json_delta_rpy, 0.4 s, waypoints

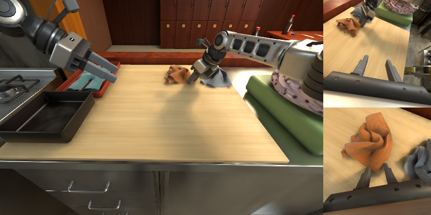R 683 -141 15, 36 34 -87, 68 -73 0, 36. L 470 135 151, 18 -75 -64, -97 -23 0, 50. Base. Head 0 40. Camera 125 0 316, 77 0 -64, 0 -100 0

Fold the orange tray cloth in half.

{"right": {"position": {"x": 0.2, "y": -0.2, "z": -2.0}, "rotation": {"roll": -0.1, "pitch": 0.1, "yaw": 0.0}, "grip": 0.20}, "left": {"position": {"x": 0.4, "y": -0.1, "z": -0.2}}, "base": {"forward": -0.1, "left": 0.0, "turn_left": 0.0}}
